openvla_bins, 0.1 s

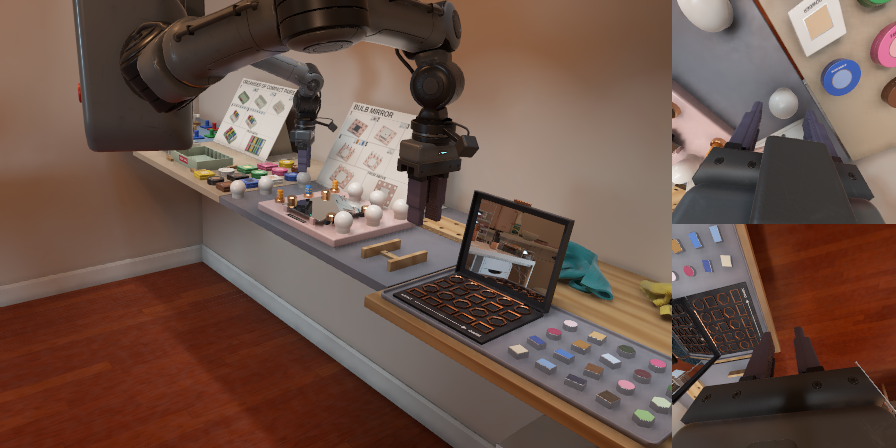R 144 -16 967, -5 94 33, -80 16 -58, 30. L -103 -189 1932, -5 94 34, 12 -33 94, 59. Base. Camera 543, 5 -94 -33

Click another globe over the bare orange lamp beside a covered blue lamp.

128 128 128 128 128 128 81 127 136 130 128 128 128 161 128 128 128
